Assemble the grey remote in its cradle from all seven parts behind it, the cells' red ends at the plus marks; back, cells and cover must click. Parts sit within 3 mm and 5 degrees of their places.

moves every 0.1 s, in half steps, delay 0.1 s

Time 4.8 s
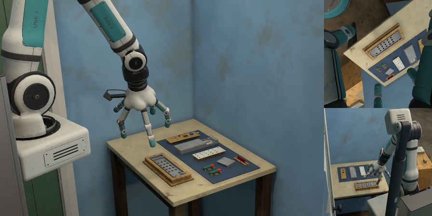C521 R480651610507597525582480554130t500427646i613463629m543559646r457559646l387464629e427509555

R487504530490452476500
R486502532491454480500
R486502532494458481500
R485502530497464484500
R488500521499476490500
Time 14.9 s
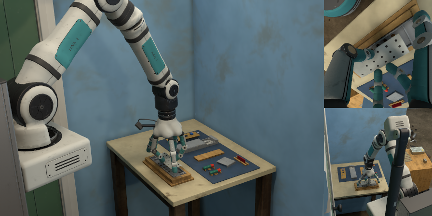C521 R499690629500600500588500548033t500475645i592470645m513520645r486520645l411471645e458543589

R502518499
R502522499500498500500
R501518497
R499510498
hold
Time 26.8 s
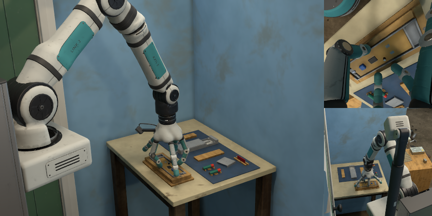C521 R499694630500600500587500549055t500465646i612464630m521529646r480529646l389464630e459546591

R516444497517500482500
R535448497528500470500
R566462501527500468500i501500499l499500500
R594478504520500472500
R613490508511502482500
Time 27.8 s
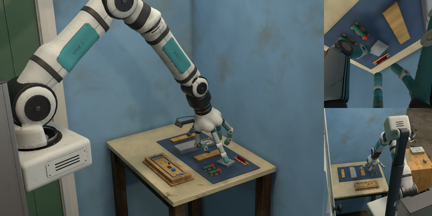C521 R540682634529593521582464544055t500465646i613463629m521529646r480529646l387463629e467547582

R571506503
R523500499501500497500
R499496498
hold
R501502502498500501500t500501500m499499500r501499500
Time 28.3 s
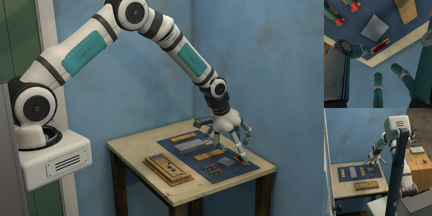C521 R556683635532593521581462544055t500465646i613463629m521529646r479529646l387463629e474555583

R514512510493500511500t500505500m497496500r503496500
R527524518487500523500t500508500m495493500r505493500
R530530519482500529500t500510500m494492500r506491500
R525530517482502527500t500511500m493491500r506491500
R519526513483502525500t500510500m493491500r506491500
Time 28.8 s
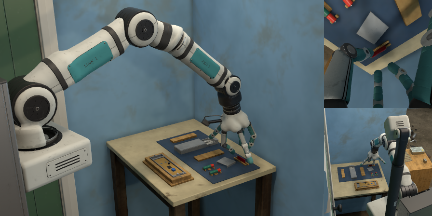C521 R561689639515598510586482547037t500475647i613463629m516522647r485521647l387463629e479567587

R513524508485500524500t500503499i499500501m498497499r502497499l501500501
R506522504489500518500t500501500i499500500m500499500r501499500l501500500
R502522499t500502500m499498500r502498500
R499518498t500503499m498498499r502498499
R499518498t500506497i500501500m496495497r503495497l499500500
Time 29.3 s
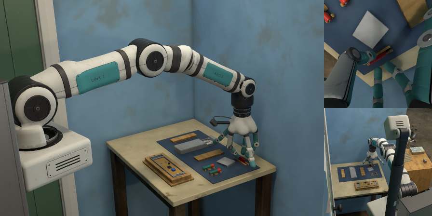C521 R563696641500600500588500548022t500482646i609464632m511516647r489516647l391464632e485590590

R500512500t500499500i504499496m500499500r500499500l496499496
Rt500501500i504499496m499499500r501498500l497499497
Rt500503499i502499498m498497499r502497499l502501502
R497498497t500507497i498501502m496495497r504495497l506502505
Rt500498501i505498495m501501501r499501501l498500498
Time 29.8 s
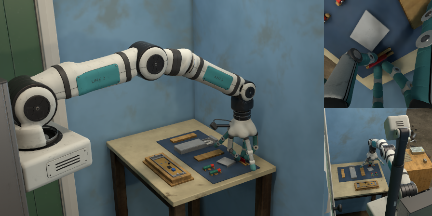C521 R563698641500600500588500548013t500486644i607465634m509512645r492511645l390464632e485592591

Rt500495503r498503502l496499496
Rt500498503m501501502r500501502
Rt500503501m498498501r502498501
Rt500505500m498497500r502497500
Rt500505500m497496500r503496500
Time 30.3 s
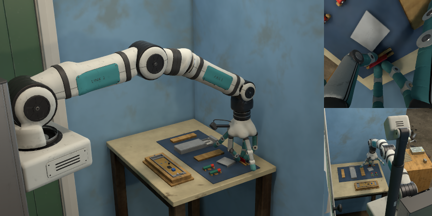C521 R563699641500600500588500548014t500485647i609464633m509512647r492512647l388464629e485592591

Rt500505500m497496500r503496500
Rt500505500m497496500r503496500
Rt500505500m496495500r504495502
Rt500500499m495495502
Rt500504497i503499497m497497497r503497496l501500501
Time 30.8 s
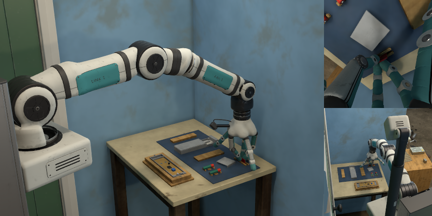C521 R563698641501600500588499548003t500491648i609464633m507508649r494507650l387464629e485592590

Rt500509494i501500499m495496493r504495493l503501503
Rt500511494i497501502m494494491r506494492l506502505
Rt500509495i495502504l506502505
Rt500507496i496502503l506502505
Ri498501502r506492494l506502505
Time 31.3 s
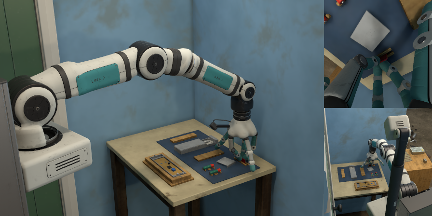C521 R563699641500600500588500548002t500493646i602467639m506508647r494508647l393465634e485592591

Rl506502504
Ri501500499l506502504
Rl507502504
R499488498i499500501l507502504
R499476498i496501502l507502504
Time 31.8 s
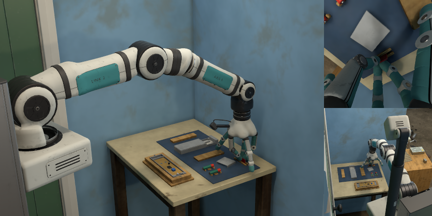C521 R563699641500600500588500548002t500493646i600468640m506508647r494508647l401468640e485592591

R497464499503506495500l506502503
R495460497509516489500l505502503
R489458493513524483500i496501502
R483460489518530479500
R475464487521534476500t500507496i496501502
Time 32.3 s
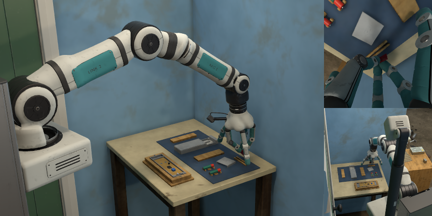C521 R563690640508600505592490538002t500493646i595469642m506508647r494507647l410471645e482577589

R464468482526536476500
R454470477527538480500i497501501
R438478468525546492500
R422488463520552504500
R411494456517554513500
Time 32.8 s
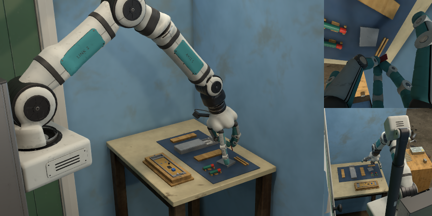C521 R550682635531593520595470492002t500493646i590471645m506508647r494507647l411471645e472553583

R406498454516554516500
R401500451516554516500
R402502453513554519500
R412508458505552526500
R425516464496548531500
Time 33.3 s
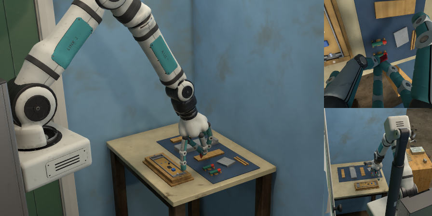C521 R524682622526595518581488443002t500493646i590471645m506508647r494507647l411471645e461539578

R434524467489544535500
R442530471486544534500i499500500m493493495r506493495
R452534476486542528500
R464530482488534521500
R482516489493518511500
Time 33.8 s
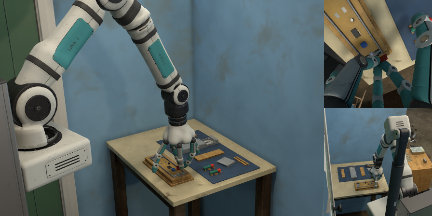C521 R508690614503600501553500415002t500493646i589471645m506508647r494508647l411471645e462541580

R494502496
hold
hold
R499502498497500497500
R498506501492500494500
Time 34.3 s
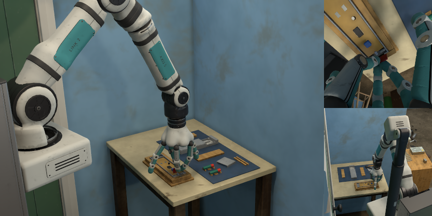C521 R506691614500600499549499413002t500493646i589471645m506508647r494508647l411471645e463542581

R498510501
R498510501
R499512498
R499510498
R501506497
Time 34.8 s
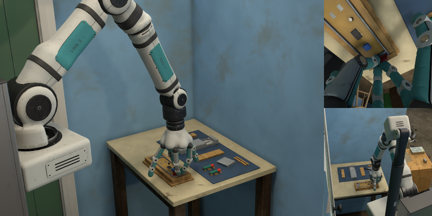C521 R506694614503600496549495413002t500493646i589471645m506508647r494508647l411471645e463544584

hold
hold
hold
Rt500504498m496497498r503496498
Rt500501500m500499500r500499500
Rt500499500m501500500r500500499
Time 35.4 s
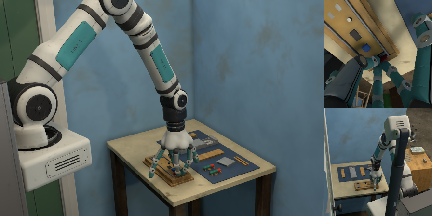C521 R507695614503600496549495413003t500493646i589471645m506508647r494508648l411471645e464545584

Rm500500499r500500499
Rt500499499m500501499r500501499
Rt500499499i502500499m500501499r499501499l498499499
Rt500494500i504499498m502503500r498503500l496499498
Ri514496493m502503500r498503500l487496492
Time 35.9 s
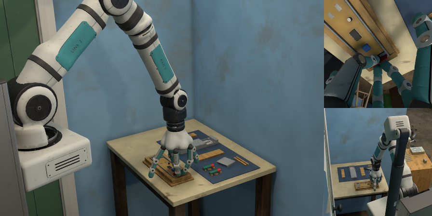C521 R507695614503600496549495413007t500491646i589471645m507510647r493509647l410471645e464545584

Ri514495492m501502500l487496492
Ri515495490r500501500l487496491
R499494498i511496491l490496492
R499488498i508497493l492497493
R499478498l494498495
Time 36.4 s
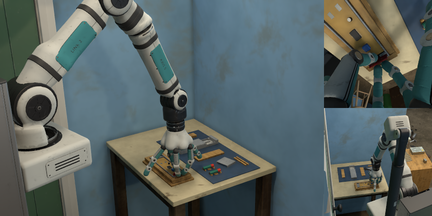C521 R507695614503600496549495413014t500486646i608465634m509512647r491512647l394466635e463545584

R499466498i503499498
R499468498l498499498
hold
R499496498
Rl499500500
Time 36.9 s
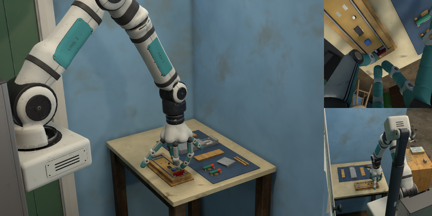C521 R506689614503600496549495413014t500486646i613463629m509512647r491512647l388464629e461541582

hold
R502488512509500490500t500496501m502503500r498503500
R507470540525500479500t500493501m504505500r496505500
R512462568533500472500t500490500m506508499r494508499
R518468589533500472500t500489500m507509500r494509500
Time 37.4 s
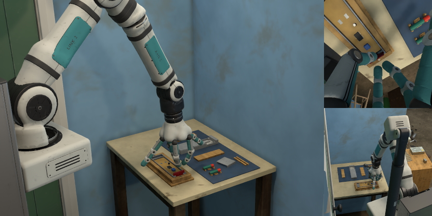C521 R507687616508600501549497413018t500483647i613463629m510513647r490513647l387463629e458538581

R521482605527498480500t500489500m507510500r493510500
R527494616518498490500t500489500m507510500r493510500
R528498621511500496500t500489500m507510500r493510500
R527498622508500499500t500490500m506508500r494508500
R526504620508498499500t500494500
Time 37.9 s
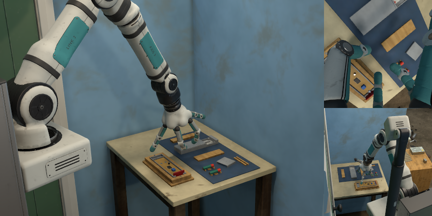C521 R513682644525594523550509414051t500466647i613463629m519527646r481527646l387464629e456542589

R526514620508498499500m502503500r498503500
R520514590
R508506542
hold
hold
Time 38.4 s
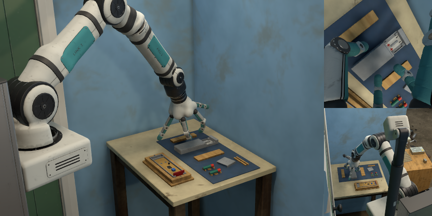C521 R519685674525593528550513414067t500458647i613463629m524533647r476533646l387464629e458554600

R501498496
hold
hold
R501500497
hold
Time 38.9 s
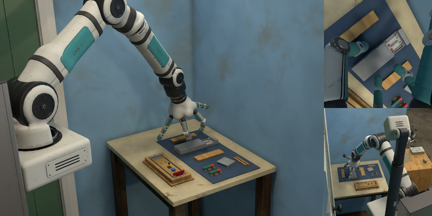C521 R519685674525593529550513414067t500459647i613463629m524534647r476533646l387464629e458554600

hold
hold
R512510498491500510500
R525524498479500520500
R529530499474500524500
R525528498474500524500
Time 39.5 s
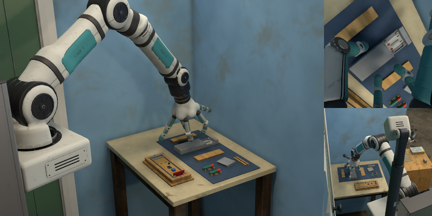C521 R522688674518596521549510414067t500458647i613463629m524534647r476534646l387464629e461560602

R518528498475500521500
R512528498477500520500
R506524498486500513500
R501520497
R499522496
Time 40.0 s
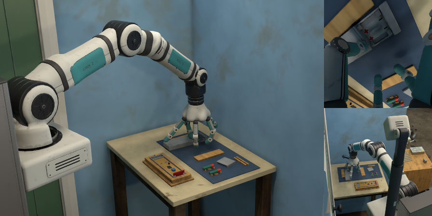C521 R526695674500600501548501413067t500459646i613463629m524534647r476534646l387464629e468580607

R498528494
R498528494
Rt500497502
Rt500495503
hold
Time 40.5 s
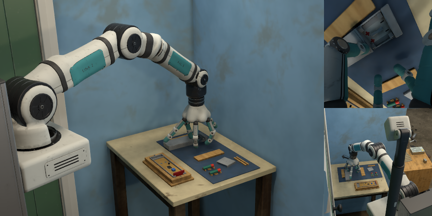C521 R526696674499600503549504413065t500462644i613463629m524534647r476534646l387464629e468582607

R499522492t500494504
R499508492t500493504
R499492492t500493504
R493480498t500494503
R485472507
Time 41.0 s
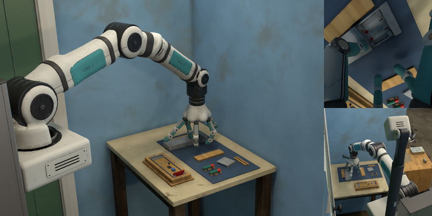C521 R526696674498600503549503413067t500459647i613463629m524534647r476534646l387464629e468581607

R473472520497502497500t500502499
R462480530499504498500t500504498
R458492533500504500500
R465500529500504500500
R480502515
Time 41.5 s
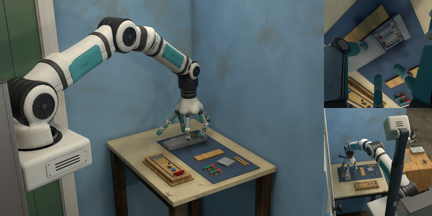C521 R518691680500600500547500411068t500458647i613463629m524534647r476534646l387464629e463577610

hold
hold
hold
hold
hold
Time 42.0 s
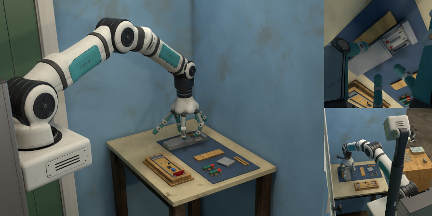C521 R516691682500600500546500411067t500458647i613463629m524534647r476534646l387464629e462578611

hold
R499498496
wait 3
R499510498
R498524501
R497528499
R499520498
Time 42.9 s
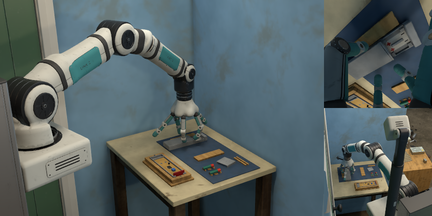C521 R515694682500600500546500411067t500458647i613463629m524534647r476534646l387464629e462580611

R501512497
R501506496
R502502493
R504498488
R506498485
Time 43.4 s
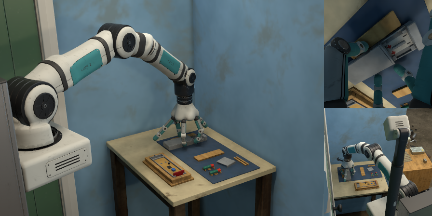C521 R516698682500600500546500411067t500458647i613463629m524534647r476534646l387464629e463582612

R507498483
R508498480
R509498478
R508498480
R507498483
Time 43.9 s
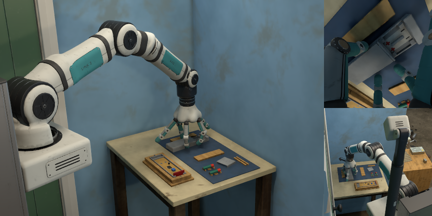C521 R518698677500600500546500411067t500458647i613463629m524534647r476534646l387464629e464580610

R506498487
R504498492
R499502498
R496504501
R497504503
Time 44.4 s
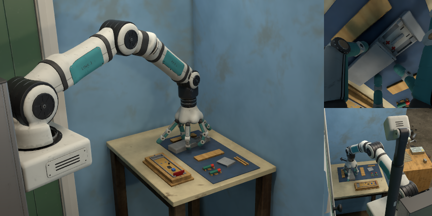C521 R519698676500600500546500411067t500458647i613463629m524534647r476534646l387464629e465579609

R497502503
R498502501
hold
hold
hold
R501498497500490500500
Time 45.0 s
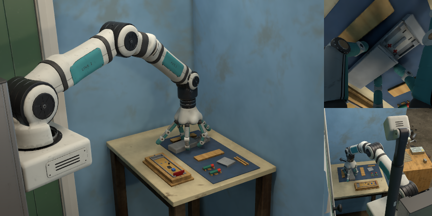C521 R518699677500600500546500411068t500458647i613463629m524534647r476534646l387464629e465581610

R502498499500482500500
R504498501500480500500
R504498501500480500500
R502498499500488500500
hold
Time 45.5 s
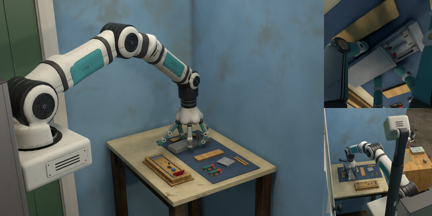C521 R519699677500600500558500418068t500458647i613463629m524534647r476534646l387464629e465582610

hold
Rt500505499m498497500r502497500
Rt500508499m496495500r504494500
Rt500510500m494492500r505492500
Rm494491500r506492500
Rt500506498i498501501m497495498r503495498l501500501
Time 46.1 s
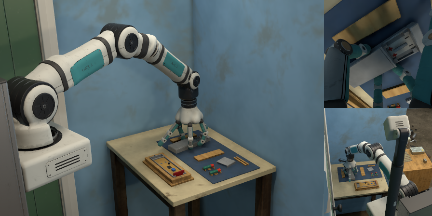C521 R519700677500600500559500419056t500465647i613463629m521529647r479529647l387464629e465582610

Rt500516492i496502504m492489494r508489494l504501503
Rt500526486i494502505m488483489r513482489l506502506
Ri494502505m488482490r512482490l506502505
Rt500526487i494502505m488480490r512480490l506502505
Ri494502505l506502505
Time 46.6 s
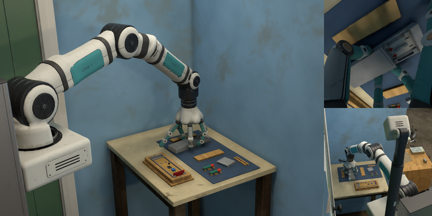C521 R519700677500600500559500419050t500468646i607465634m519527646r482527646l393465634e465582610

Ri494502504l506502505
Ri494502504l506502504
Ri494502504r511480490l503501502
R499490498i493502504m489480490
R499478498l502501501
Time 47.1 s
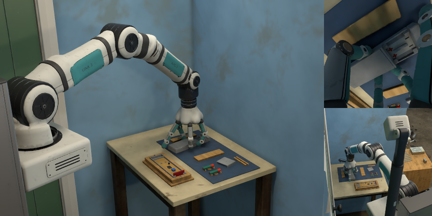C521 R519700677500600500559500419050t500468646i598468641m519527646r482527646l401468641e465582610

R499468496503496497500
R498460494510488492500i496501502r511479490l503501502
R497454491516478486500l504501502
R495454485520472478500
R488456477521466474500
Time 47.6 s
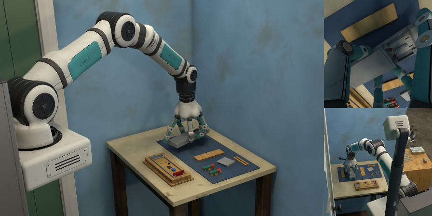C521 R519691677505600507566502425050t500468646i594469643m518527646r481527646l404469642e463570607

R483460468521462470500i496502502m490479490r510479490l502501501
R479468456516458471500
R474478443505454477500
R471486432494452481500
R466494425486450484500i495501502m491479490l503501501
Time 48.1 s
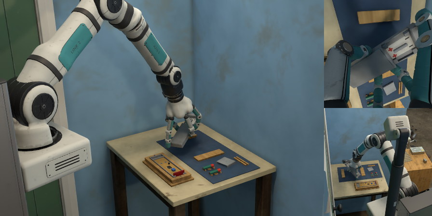C521 R515682668523593527589492454050t500468646i594470643m518527646r481527646l407470644e456549597

R462498420483448487500
R460500414483448487500
R462502420480450492500l503501502
R467508429473452503500
R475514439468456513500
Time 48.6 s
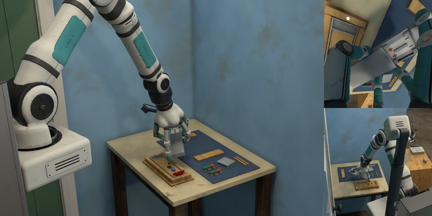C521 R505682647522594525597476503050t500468646i594470642m519527646r481527646l408470644e452539588

R478520448468460517500
R481524456470462518500t500526486m492478490r509478490l502500501
R485526461475464519500
R489520474484472514500
R496510489
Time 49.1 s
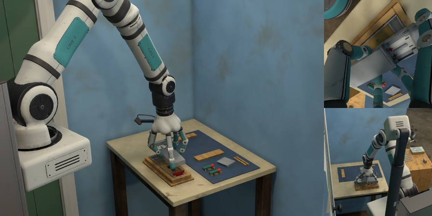C521 R498688633503600503590496543050t500467646i594469642m519527646r481527646l407470644e456542589

hold
R499496498500500500500
R499496498
hold
R499506498
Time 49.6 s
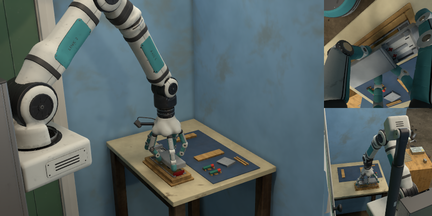C521 R498689631500600500587500549050t500467646i594469642m519527646r481527646l407470644e457543589

R499518498500500500500
R499524498m493478490
R499522498
R499512498
R499504498
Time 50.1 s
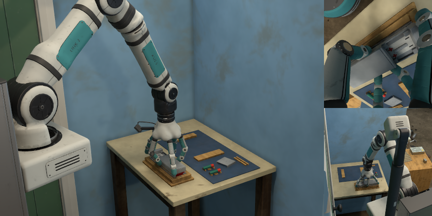C521 R498694631500600500587500549050t500467646i594469642m519527646r481527646l407470644e459546591

hold
hold
R499504498
R499508498r508478490
R499512496m494478491
R499516496
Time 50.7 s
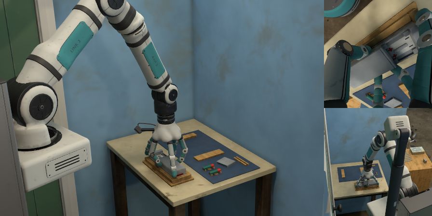C521 R498695631500600500587500549050t500467646i594469642m519527646r481527646l407470644e459547592

R499518496
R499520496t500526487m487481490r513481490
hold
hold
R499510498
R499502498
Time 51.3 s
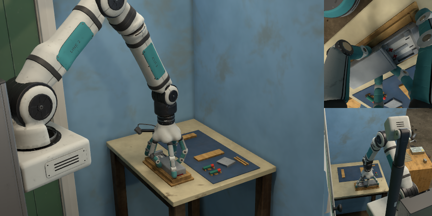C521 R498696631500600500587500549049t500468645i594469642m517527645r482527645l407470643e459547592

R499498498
R499496498
hold
hold
Rt500513495i498501501m494490496r506490496l501500500
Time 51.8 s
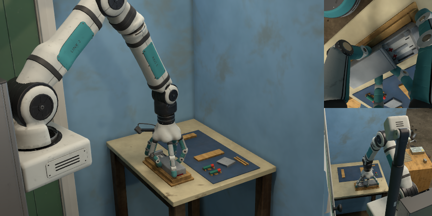C521 R498695631500600500587500549049t500468645i594470642m517528645r482527645l407470644e459547592

Rt500499500i500500501m500499500r500499500l499500500
Ri499500500m500501500r500501500l499500500
Ri499500500l501500500
Rt500500499i500500499m501500500r500500499
Ri499500500m501500500r499500500l501500500
